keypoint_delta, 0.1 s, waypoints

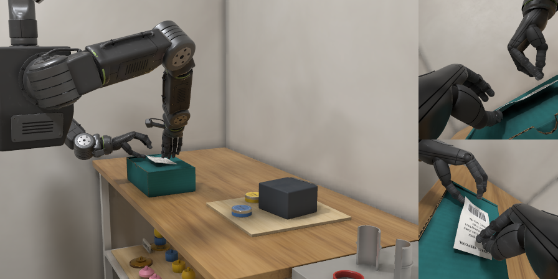R -141 353 1627, -12 98 13, -9 -14 99, 0, tips 12 42 100, 22 41 105, 3 38 103, -11 42 102, -24 44 92. L -215 352 1698, 80 59 14, -53 79 -29, 25, tips 13 -20 105, 17 -57 106, 3 -58 106, -10 -58 102, -23 -60 92. Base. Camera 464, 0 18 98, 100 1 0

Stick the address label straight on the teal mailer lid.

R500509500501501497500500506t496495502i500501500m500503502l500500500 L500500504502496494498503490t499500500i500500500m500500500r500500500l500500500 B500500500
